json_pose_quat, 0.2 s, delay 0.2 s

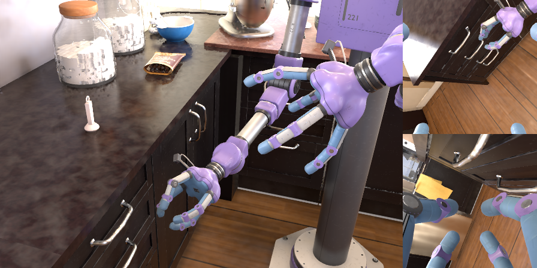R 762 -288 776, 97 -11 -21, -17 30 -94, 50, tips 0 -35 179, 34 0 178, 0 35 179, -35 0 179. L 731 -5 1137, 17 -73 -67, -98 -16 -7, 195, tips 0 110 179, 110 0 179, 0 -110 179, -110 0 179. Camera 1448 279 1555, -71 -48 -51, -56 83 0
{"right": {"position": [0.762, -0.288, 0.776], "rotation": [0.479, -0.430, 0.649, -0.406], "gripper": 0.050, "thumb": [0.000, -0.035, 0.179], "index": [0.034, 0.000, 0.178], "middle": [0.000, 0.035, 0.179], "ring": [-0.035, 0.000, 0.179]}, "left": {"position": [0.731, -0.005, 1.137], "rotation": [0.238, 0.685, -0.604, 0.331], "gripper": 0.195, "thumb": [0.000, 0.110, 0.179], "index": [0.110, 0.000, 0.179], "middle": [0.000, -0.110, 0.179], "ring": [-0.110, 0.000, 0.179]}}

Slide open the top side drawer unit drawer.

{"right": {"position": [0.778, -0.309, 0.779], "rotation": [0.349, -0.440, 0.671, -0.484], "thumb": [0.000, -0.035, 0.178], "index": [0.034, 0.000, 0.179], "middle": [0.000, 0.034, 0.179]}}
